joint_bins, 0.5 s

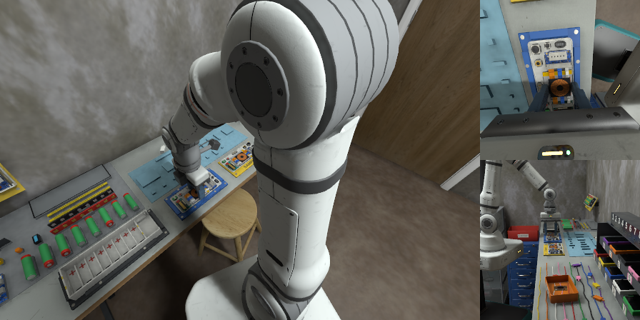R joints -18 4 133 0 43 85, 389 108 26, 0 0 -100, -92 -39 0, 44. Torso joints 349. Camera -3 120 557, 63 -26 -73, -38 -92 0

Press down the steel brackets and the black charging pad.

128 125 126 128 132 128 101 128
